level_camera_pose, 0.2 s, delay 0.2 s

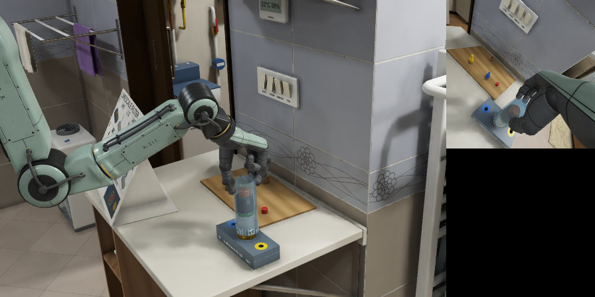R 10 566 1116, 0 100 0, 77 0 64, 48, tips 20 21 149, 31 88 150, 8 89 149, -13 52 67. Base. Camera 753, -3 39 92, 100 7 0
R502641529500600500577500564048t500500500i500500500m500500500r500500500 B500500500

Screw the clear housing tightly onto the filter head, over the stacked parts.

R503641528500600500577500564034t500518497i499492499m500490498
